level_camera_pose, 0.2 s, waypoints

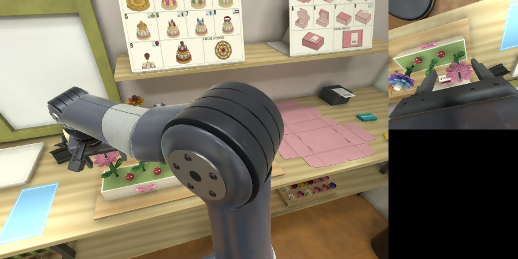R -260 434 355, -7 98 20, -96 -1 -29, 86. Base. Head -14 41. Camera 634, 0 66 75, 100 0 0
R435608339493598520404499471086 B500500500 E500500

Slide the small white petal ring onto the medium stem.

R445607338494598519404499472086
